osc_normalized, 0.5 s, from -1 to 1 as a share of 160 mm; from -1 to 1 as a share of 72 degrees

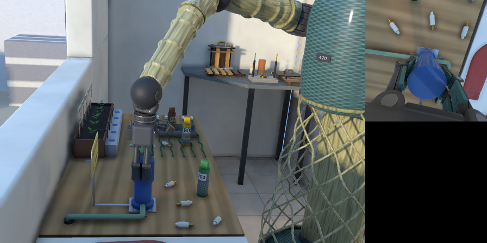R 959 -43 119, 1 -1 -100, 66 76 0, 58. Camera 1538 830 633, -60 -73 -33, -79 62 6

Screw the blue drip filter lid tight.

[-0.004, 0.002, -0.005, 0.001, 0.003, -0.834, 0.20]
